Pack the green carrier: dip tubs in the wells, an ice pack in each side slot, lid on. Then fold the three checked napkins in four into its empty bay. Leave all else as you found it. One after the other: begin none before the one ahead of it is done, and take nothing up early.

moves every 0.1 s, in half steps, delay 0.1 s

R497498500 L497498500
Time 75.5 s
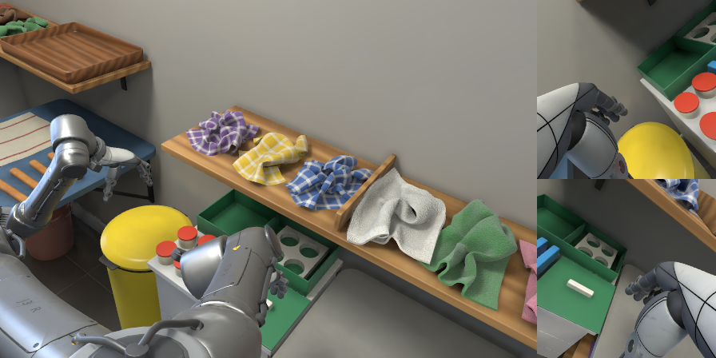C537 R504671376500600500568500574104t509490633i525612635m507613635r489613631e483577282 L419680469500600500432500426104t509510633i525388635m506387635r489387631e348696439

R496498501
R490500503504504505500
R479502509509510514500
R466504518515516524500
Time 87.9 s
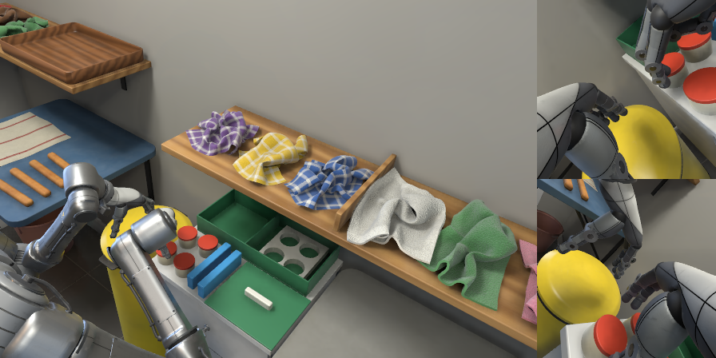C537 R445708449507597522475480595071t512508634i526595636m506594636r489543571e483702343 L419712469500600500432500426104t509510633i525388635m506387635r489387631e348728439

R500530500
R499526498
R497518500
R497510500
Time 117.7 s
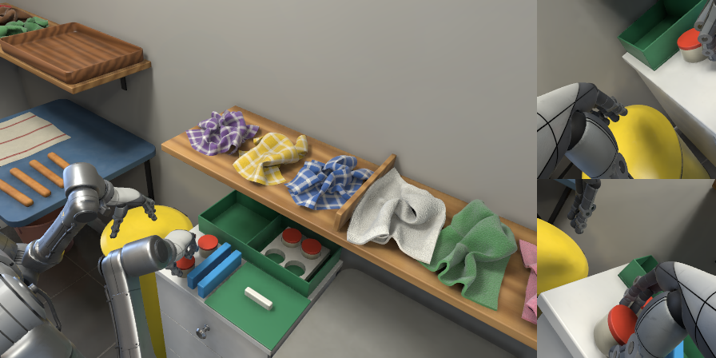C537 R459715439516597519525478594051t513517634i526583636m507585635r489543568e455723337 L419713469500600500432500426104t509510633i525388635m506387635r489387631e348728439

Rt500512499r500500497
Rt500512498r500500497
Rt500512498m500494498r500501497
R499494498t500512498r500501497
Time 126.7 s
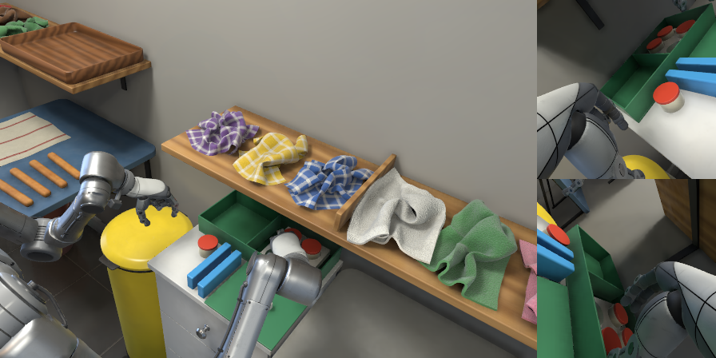C537 R523697426521587545468462587059t512513634i525588635m506588636r489543571e477706324 L443700464509599507412511454038t512487634i516412636m507453580r489457571e360717460

R461490452494490489500 L562500488503518495500e507456572
R467488460493486482500 L562500488503518495500e512454562
R470488463491482479500 L563500485503520495500e517456553
R471486462489482478500 L563500485503520495500e520458546
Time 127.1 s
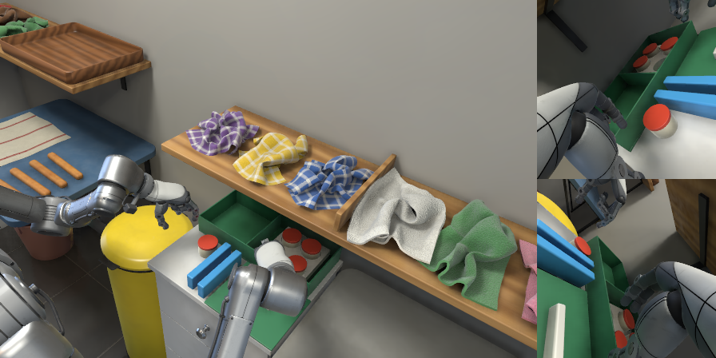C537 R517695417527586543457471585059t512513634i525588635m506588636r489543571e476704314 L457700461512599509407515467041t512489634i516409635m507453580r489457571e363708473

R470484463488482476500 L561500486503520495500e523464531
R471486464490482475500 L561498486503520495500e526474513
R472486466491484476500 L550506488503516495500e521488501
R475488469492486481500 L534520491502510496500e506500495
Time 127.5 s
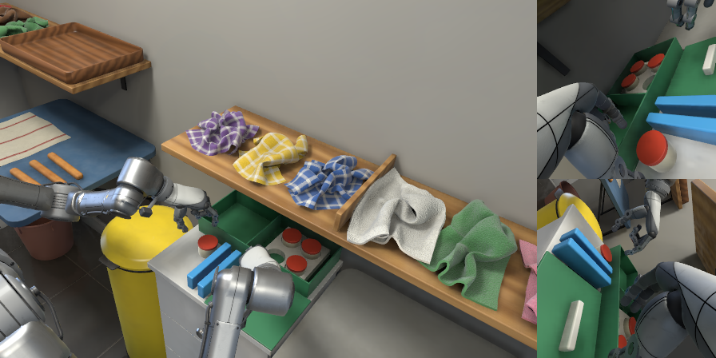C537 R511692409537583541442486580059t512513634i525588635m506588636r489543571e476700306 L470701458516598511404518480042t512489634i516409635m507453580r489457571e369702477

R480490475493488485500 L517528496500506497500
R486492486495492491500 L504524499
R491496492496496495500 L498516501
hold
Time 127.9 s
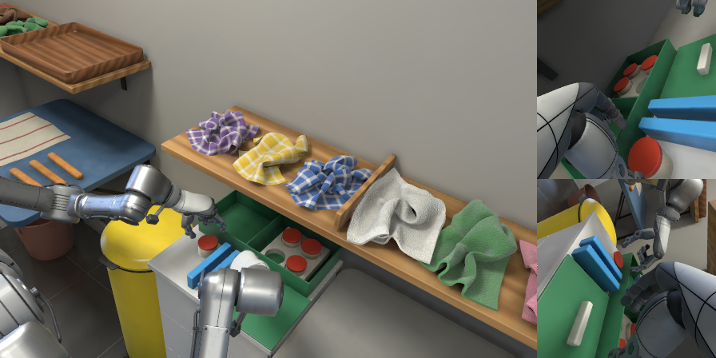C537 R509691405541582540437494577059t512513634i525588635m506588636r489543571e476698302 L473706458517598510403519483042t512489634i516409635m507453580r489457571e368703476

hold
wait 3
L494496499
hold
hold
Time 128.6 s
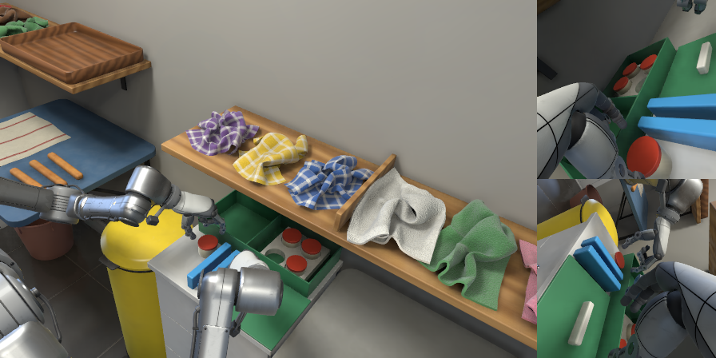C537 R509691405541582540437494577059t512513634i525588635m506588636r489543571e476698302 L472706458517598510403519483042t512489634i516409635m507453580r489457571e367703476

hold
L497502500
L496506498
L496514498
L496520498
